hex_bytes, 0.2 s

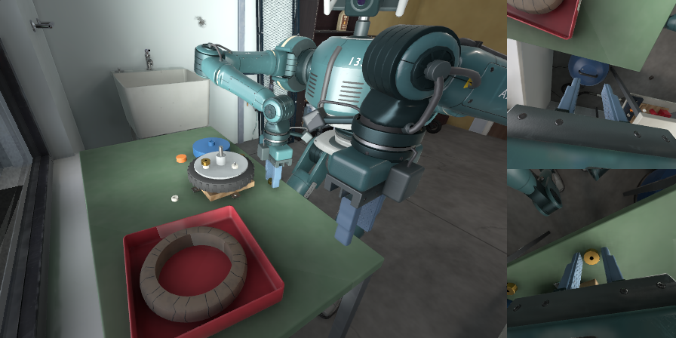R 67 395 603, 0 100 0, 37 1 -93, 33. L 146 239 250, 1 100 0, 82 -1 57, 36. Base. Camera 412, 2 52 86, 100 -3 0

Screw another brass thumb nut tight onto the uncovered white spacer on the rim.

801800805800800800FFF800800800800800800AB3800800800
